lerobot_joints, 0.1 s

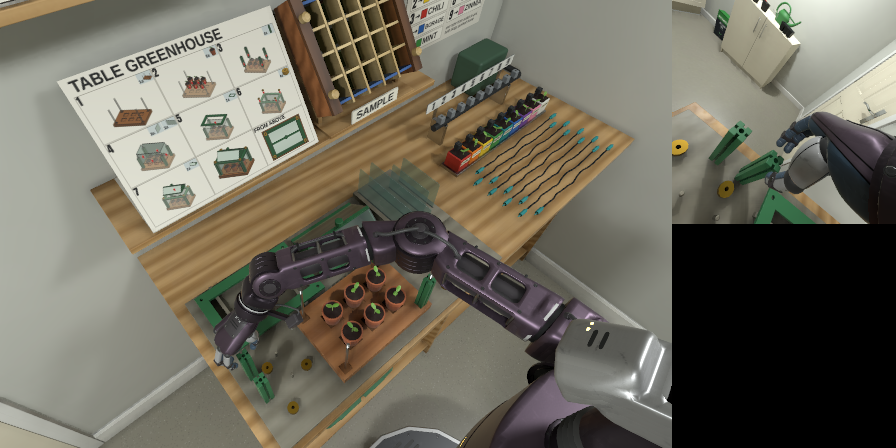R joints 91 -3 -101 63 116 -49 -35, 492 205 143, 0 0 -100, -4 100 0, 35, tips 12 15 105, 20 63 106, 5 62 105, -8 34 55, -18 33 50. Torso joints 699. Base. Camera 173 251 926, 46 -40 -80, -64 -77 2
{"j1.pos": 91.0, "j2.pos": -3.4, "j3.pos": -100.6, "j4.pos": 63.3, "j5.pos": 116.2, "j6.pos": -48.7, "j7.pos": -35.0, "grip.pos": 43, "thumb_x.pos": 12.4, "thumb_y.pos": 15.4, "thumb_z.pos": 104.6, "index_x.pos": 20.0, "index_y.pos": 62.6, "index_z.pos": 105.9, "middle_x.pos": 5.1, "middle_y.pos": 62.4, "middle_z.pos": 105.3, "ring_x.pos": -8.0, "ring_y.pos": 33.7, "ring_z.pos": 55.1, "little_x.pos": -18.1, "little_y.pos": 33.2, "little_z.pos": 50.1, "t1.pos": 698.7, "forward.pos": 0.0, "left.pos": 0.0, "turn_left.pos": 0.0}

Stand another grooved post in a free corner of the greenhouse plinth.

{"j1.pos": 86.6, "j2.pos": -3.4, "j3.pos": -96.8, "j4.pos": 62.3, "j5.pos": 110.1, "j6.pos": -50.2, "j7.pos": -34.3, "grip.pos": 32, "thumb_x.pos": 12.4, "thumb_y.pos": 20.3, "thumb_z.pos": 104.6, "index_x.pos": 20.0, "index_y.pos": 55.7, "index_z.pos": 104.9, "middle_x.pos": 5.1, "middle_y.pos": 57.6, "middle_z.pos": 105.3, "ring_x.pos": -8.0, "ring_y.pos": 33.7, "ring_z.pos": 55.1, "little_x.pos": -18.0, "little_y.pos": 33.2, "little_z.pos": 50.1, "t1.pos": 699.4, "forward.pos": -0.1, "left.pos": 0.0, "turn_left.pos": 0.0}
